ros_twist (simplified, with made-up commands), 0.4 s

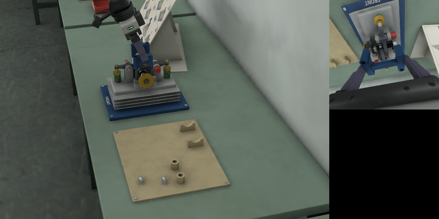R 778 158 1027, 33 -12 -94, 34 94 0, 94. Base. Camera 82 -1001 1695, 47 69 -55, 83 -56 -1

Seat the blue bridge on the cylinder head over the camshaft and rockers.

twist: {linear: {x: 0.002, y: 0.000, z: -0.064}, angular: {x: 0.00, y: 0.00, z: 0.00}}
gripper: {position: 0.083}
cmd_vel: {linear: {x: 0.000, y: 0.000}, angular: {z: 0.000}}
